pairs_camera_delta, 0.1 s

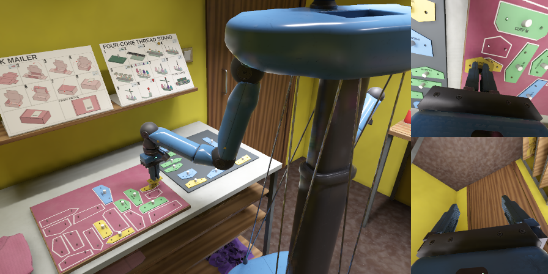R 739 -84 1582, -16 48 86, -95 16 -26, 94. L -223 173 1342, 2 88 47, -76 32 -56, 11. Base. Camera 846, -2 -89 -46

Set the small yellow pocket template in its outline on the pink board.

R: position x=+0 y=+0 z=+0 | L: position x=+0 y=+27 z=-35 rotation rx=-0.7 ry=+0.8 rz=+0.7 grip=-11 | base forward=+0 left=+0 turn_left=+0.0
